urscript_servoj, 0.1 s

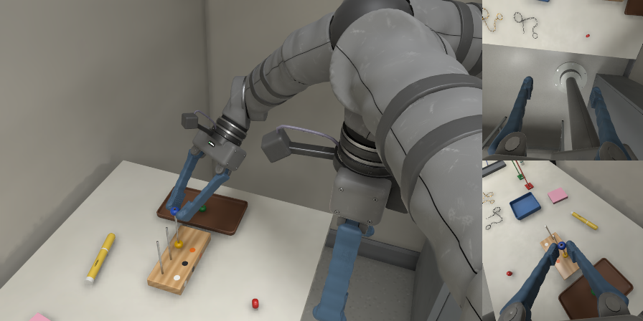R joints 106 -17 139 91 94 83 25, 667 -235 117, 51 50 -70, 70 -72 0, 16. L joints 113 25 -96 112 -102 104 -149, 414 38 305, 0 0 -100, -37 -93 0, 124. Camera 520 381 724, 4 -79 -62, -100 -5 0
servoj([1.8462, -0.2940, 2.4219, 1.5955, 1.6458, 1.4416, 0.4447]) # right
rq_move(221) # right
servoj([1.9670, 0.4354, -1.6705, 1.9598, -1.7809, 1.8148, -2.5951]) # left
rq_move(0) # left

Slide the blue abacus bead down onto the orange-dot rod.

servoj([1.8359, -0.2919, 2.4235, 1.5899, 1.6544, 1.4386, 0.4399]) # right
rq_move(235) # right
